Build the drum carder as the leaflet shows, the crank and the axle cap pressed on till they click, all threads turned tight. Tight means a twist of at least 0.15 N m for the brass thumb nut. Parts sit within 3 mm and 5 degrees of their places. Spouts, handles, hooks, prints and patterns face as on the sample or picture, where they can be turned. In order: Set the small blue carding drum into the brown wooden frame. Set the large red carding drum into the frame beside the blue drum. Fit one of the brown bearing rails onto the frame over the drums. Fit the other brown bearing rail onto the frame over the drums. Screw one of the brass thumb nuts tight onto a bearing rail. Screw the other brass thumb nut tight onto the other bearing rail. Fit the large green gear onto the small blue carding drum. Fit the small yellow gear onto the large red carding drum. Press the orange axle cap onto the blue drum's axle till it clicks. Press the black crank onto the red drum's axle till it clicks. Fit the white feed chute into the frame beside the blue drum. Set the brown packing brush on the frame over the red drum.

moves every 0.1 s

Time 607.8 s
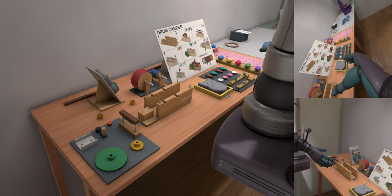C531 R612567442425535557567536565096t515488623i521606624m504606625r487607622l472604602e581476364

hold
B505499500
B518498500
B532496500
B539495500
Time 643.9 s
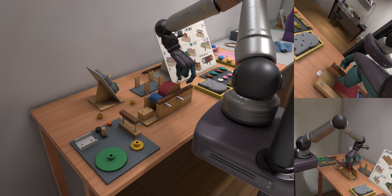C531 R543608474499600500583501445028t515525624i524568625m507568625r490541563l479539558e587514450

R472492528510460498500r500501503l500500502
R471496529510459497500r500500502l500500501
R471497531509458495500e475502503
R471498532509458494500r500499501
R471499533509458493500r500499501
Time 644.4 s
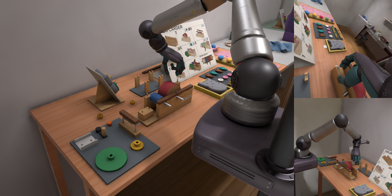C531 R532606486501599512600500497028t515525624i524568625m507568625r490541565l478539559e576514451

R471500534508459492500
R472501535508459491500
R472502537507459490500
R473503538506458489500
R473504538506459488500
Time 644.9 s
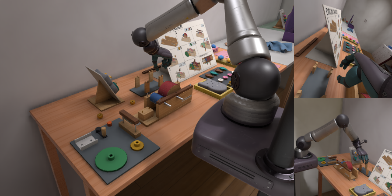C531 R519607504503597524579483559028t515525624i524568625m507568625r490540566l478539559e568515451

R474505539505459487500e493508505
R474506540505459486500e496509506
R475508542504459485500e498511507
R476509542503460485500e499511507
R477511543502460484500e500513508
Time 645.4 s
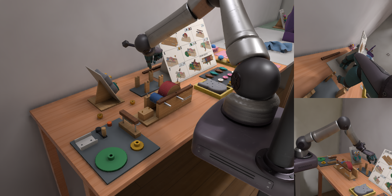C531 R507610522508594532528467590028t515525624i524568625m507568625r490540566l478539559e566518454

R479512543501460483500e501515509
R481515544501461482500
R483517544500461482500
R485519543498461482500
R488522541496462481500
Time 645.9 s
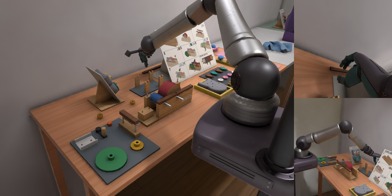C531 R499617541513592537465470589028t515525624i524568625m507568625r490540566l478539559e565525457

R493523537495466482500
R496524531494470483500
R500521525495476487500
R502519518497483491500
R502512511498490496500
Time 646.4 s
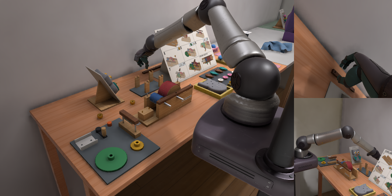C531 R498626552519591536431487572028t515525624i524568625m507568625r490540566l478539559e562535461

hold
R501501501
hold
hold
R501504501501500499500
R502509502
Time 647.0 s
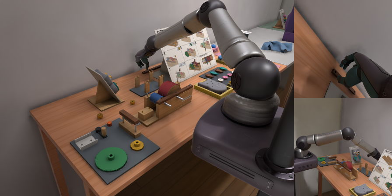C531 R499628554519591536428488569028t515525624i524568625m507568625r490540566l478539559e563538462

R502515503500499499500
R503518503
R502517502
R502515502
hold
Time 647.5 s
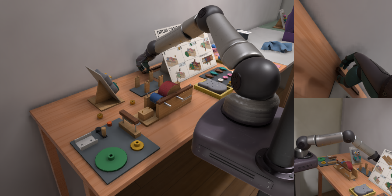C531 R499634555520591536428489568028t515525624i524568625m507568625r490540566l478539559e562543464

hold
hold
R500501499t500504500i500496500m500495500
hold
R501501499t501504500i500496500m500495500
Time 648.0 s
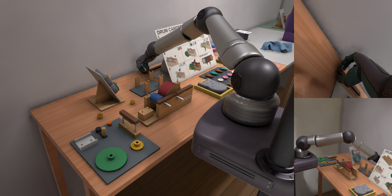C531 R499636555520591536428489568021t514528624i524564625m507564625r490540566l478539559e561544464

R501501499t501504500i500496500m500495500
Rt501504500i500496500m500495500
Rt501504500i500495500m500495500
Rt501504500i500495500m500495500
R500501498t501499500i500494500m500500499
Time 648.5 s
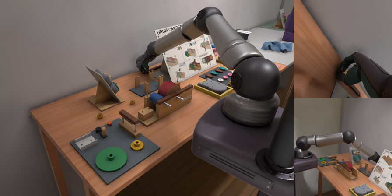C531 R499636556519591536428488568014t515531625i524561626m507558626r490540566l478539559e561544464

R496502493i499493500
R490502487t501505499i499497499m500497499
R482502478t501511497i499497498m499495499r500500498l501500499
R477501472t502516496i499497498m499493498r500500497l501500497
R473501467t502514496i499495498r500500497
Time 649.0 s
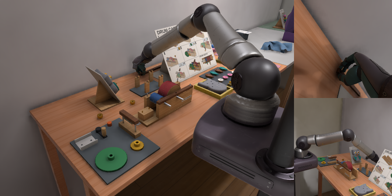C531 R495636550520591536428488568011t514531624i523559626m506557625r490540564l479539558e558541463

R473501466r500500497l501500497
R473501465t501512497r500500497
R474501466r500500497l500500498
R477501470
R482501476r500500497l500500498
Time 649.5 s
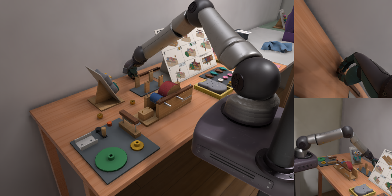C531 R483636536520591536428489568011t514532624i523559626m506557625r490540560l479539554e551537460

R489501484
hold
R499501496r500501499l500501499
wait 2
Rt501506498i500497499m500497499
Rt500501500i500501500m500499500r500499500l500499500
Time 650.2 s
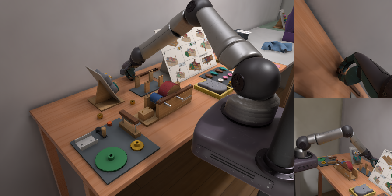C531 R481636534520591536428489568012t514531624i523559626m506557625r491541557l479540552e550536459

Rt500498500i500502500m500502500
Rt500496500i500504500m500505500
Rt500493500i500509500m500511500r500500502l500500502
R500500499t501492500i500509500m500511501r500500503
Rt502493500i500508500m500506500r500499503l500500504
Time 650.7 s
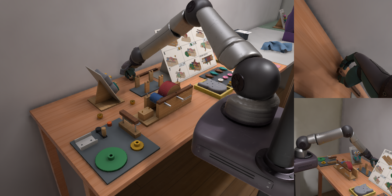C531 R480636534520591536428489568028t513526624i523569626m506568625r491540560l478540554e550536459

Rt502494500i500501500r499501505
Rt503496500i500498500m500499500
Rr500501503l501500502
R502499500498500501500t503497501r500500502
R504499502495500503500r500500502l500500502
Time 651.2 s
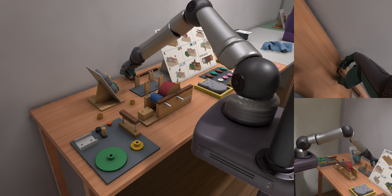C531 R480636534520591535428489568029t514523624i523568626m506568625r490540565l479539558e550536459

R507499505490501506500t503498501l500500502
R510499508486501508500
R511499510483501510500t501498501
R512500511481501511500
R511500511482501511500t499499501
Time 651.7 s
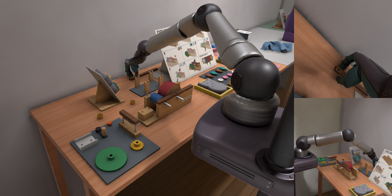C531 R483636536508599513430496571030t517523625i523568626m506568625r490540566l479539559e560541463

R510501509484500510500
R508501506489500508500t498500500
R505501503t498501500
Rt497501500
hold
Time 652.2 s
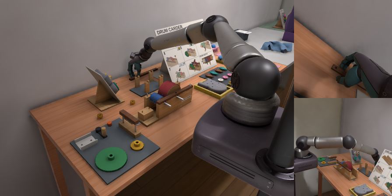C531 R485636538500600501430500571030t516523625i523568626m506568625r490540566l479539559e569552466

R501500500500500500500t497501499
Rt497502499
hold
hold
R500500499t500505500i501495500m500495500
R500501499t501505500
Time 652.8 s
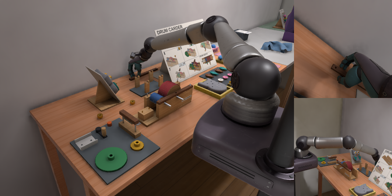C531 R486636538500600500430500571028t514525624i523568626m506567625r490540566l479539559e569552466

Rt501505500i500494500m500495500
Rt501505500i500494500m500495500
R499502499t501506500i500494500m500495500
Rt501506500i500494500m500495500
R499502498t501502500i500494500m500495500
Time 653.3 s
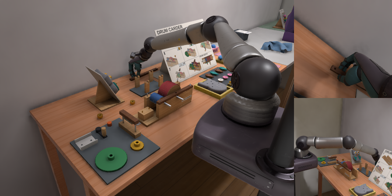C531 R486636538500600500430500571015t514529625i524558626m506559626r490540566l479539559e569552466

R499501498501500499500t501508498i499497499m500498499
R498496496502500498500t502518495i498493497m500494497r500500498l500500498
R494488492504502496500t503528490i497490495m500491494r500500497l501500497
R488479485507509496500t504528489i497487494m499489493r500500497e472453487
R482470478510517496500t504528489i497486494m499487493r500500497l501501498e453435476
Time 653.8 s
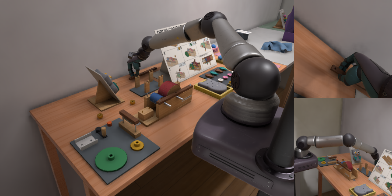C531 R484634537504600504432500574011t514532624i524557626m506558625r490540563l479539557e565546465

R475464473510526498500t504527490r500500497l501500498
R471459471510532499500r500500497l500500498
R469455471508536501500m499487494r500500497l500500498
R471453470506539503500
R479455471504541504500r500501497l500501498
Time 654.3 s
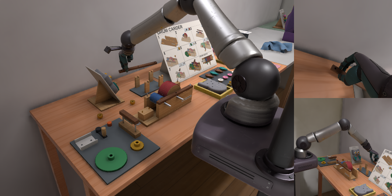C531 R472617525509599513470490595011t514532624i523557626m507558625r490540559l479540554e541523450

R489459471501542505500
R500466473499542505500
R509473474498542506500r500501499l500501499
R518479475498543505500
R525484476497543505500
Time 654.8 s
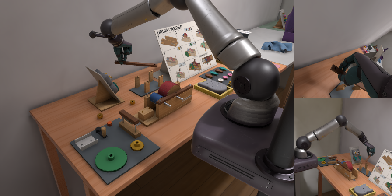C531 R472603514507599509531489594011t514531625i523557626m507558625r490542557l478542552e532518441

R531489476497542505500r499501499l500500499
R535493477497542505500
R539496478497542504500
R542499479496543504500
R545502479496543504500
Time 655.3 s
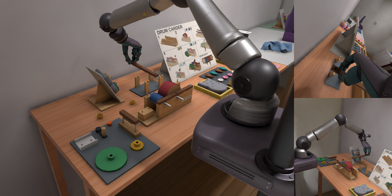C531 R486600505503600503581496559011t514531625i523557626m507558625r490542556l478542551e533516440

R547504479496543503500
R548506479496542503500e516496507
R549507480496542503500
R550508480497542502500
R551509480497543502500
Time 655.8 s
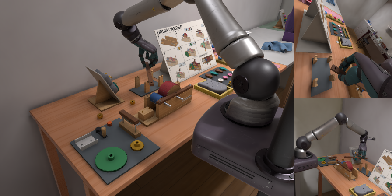C531 R506602497498600500600502501011t514531625i523557626m507558625r490542556l478542551e541513443

R551510480496543501500
R550511480496542501500
R547510480497540501500
R544510480497538500500e535497509
R536509482497532499500e536501510
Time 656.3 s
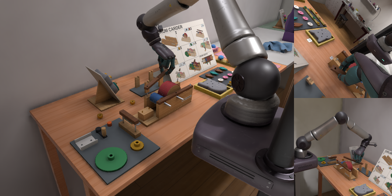C531 R526607489496600498583502444011t514532625i523557626m507558625r490542556l478542551e554511446

R527509486497524499500e533505512
R516507490498515499500e523505509
R508504494499507500500
hold
hold
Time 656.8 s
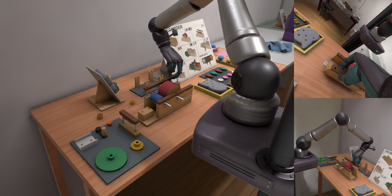C531 R534610485496600496568500426011t514532625i523557626m507558625r490542556l478542551e563512449

hold
R502500495500501499500
R504502491500502498500e506501501
R504503491e509503503
R503505494e509506505
R502506498
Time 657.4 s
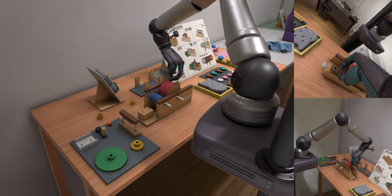C531 R535611482498600496566499425011t514532625i523557626m507558625r490542556l478542551e566512450

R500507499
hold
R500502499
hold
hold
R501500498500500502500
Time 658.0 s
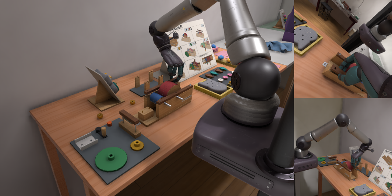C531 R535613482498600496566499425011t515532625i523557626m507558625r490542556l478542551e566514451

R501501498501500503500
R502504498
R501507498
R501509498
R500509499
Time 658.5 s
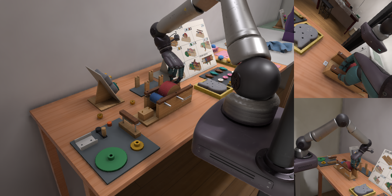C531 R535615482495600497566501425011t515531625i523557626m507558625r490542556l478542551e567514451

R500506499
Rt503527490i498487495m499486493r500501500
hold
hold
R501500499t501514496i499493498m498493497
Rt499500500i499500500m499500500r500499500e505504503
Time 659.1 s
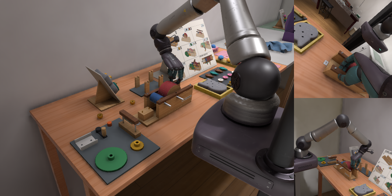C531 R535617482495600497566501425012t515531625i524558626m507558625r490543556l478542551e567515451

Rt500498500i499502500m500502500
R501499499t500497500i500504500m501504500e509505504
R500492499t500492499i500512499m500511499r500499502l500499501e507500501
R500482499501499500500t500490500i500513500m499512500r500500504l501498505
R499467498504492501500t500495500i500509500m499508500r500499503l501498505
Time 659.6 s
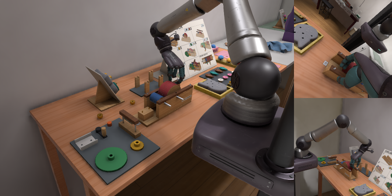C531 R535613482495600498567501426034t514521625i524570626m507570625r490542559l478540554e570515452

R497457496507483502500i500503500r500499506l501498504
R489457494512472503500t501502500l500500504
R481466491515465503500r500499505
R472482489517460502500r500500502l501500502
R468496488517458501500r500500502l501500501
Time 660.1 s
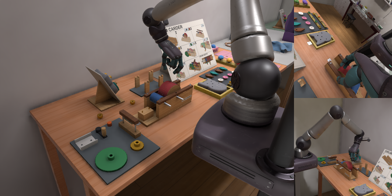C531 R529600480490599511589514457034t515522625i524571625m506571625r490540565l478539559e569501440

R467507489517457499500r500500501
R468512489516457498500e479488482
R469515489515457496500
R470516489513456495500
R471517490511456493500
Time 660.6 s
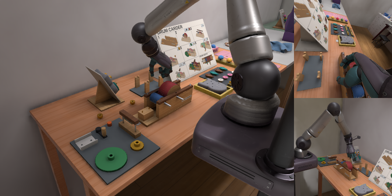C531 R514605476481595525595511530034t515522625i524571625m506571625r490540566l479539559e561496433

R471518491509456491500
R471519492506456489500
R470519493504456487500
R470520493501456487500
R470521493499457486500
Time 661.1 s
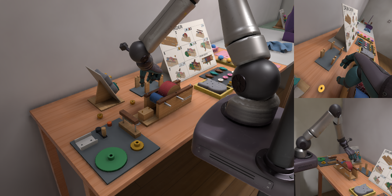C531 R500614473483597519557494582034t515522625i524571625m506571625r490540566l479539559e553499434

R470522493496457486500
R469523493494458485500
R469524494493460486500e493517515
R471525494492465488500e493519517
R478523495494474492500e494519515
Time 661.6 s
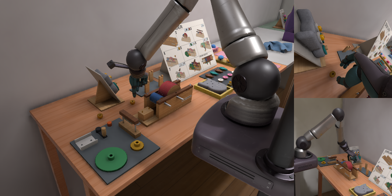C531 R488624470497600503501497600034t515522625i524571625m506571625r490540566l479539559e548505439

R486520497496484495500
R494513498498492498500
R498506499
hold
hold
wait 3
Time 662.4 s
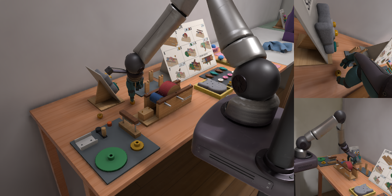C531 R485629469500600500491500600034t515522625i524571625m506571625r490540566l479539559e547509442

R502499500
hold
hold
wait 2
R501506500
R502513500
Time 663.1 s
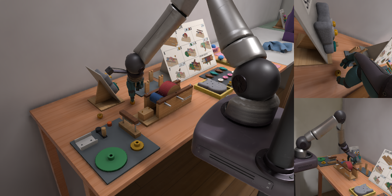C531 R486630469500600500491500600034t515522625i524571625m506571625r490540566l479539559e547509442

R502518500
R502517499
R501512499
hold
hold
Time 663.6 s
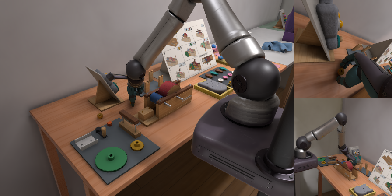C531 R486635469500600500491500600034t515522625i524571625m506571625r490540566l479539559e544513444

hold
Rt500506500i500495500m500495500
R501500500
Rt500506500i500495500m500495500
Rt500505500i500495500m500495500
Rt500505500i500495500m500495500
